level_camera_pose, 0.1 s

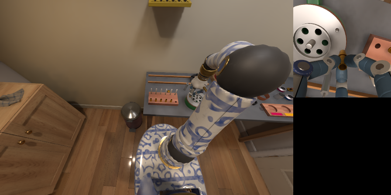R 315 541 402, 0 100 0, -96 0 29, 7, tips 0 -11 146, 10 6 146, -11 5 146. Base. Camera 672, 0 83 56, 100 0 0
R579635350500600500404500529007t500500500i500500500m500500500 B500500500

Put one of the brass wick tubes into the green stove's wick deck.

R592633352501600500406501534000t500510494i487494493m514491491
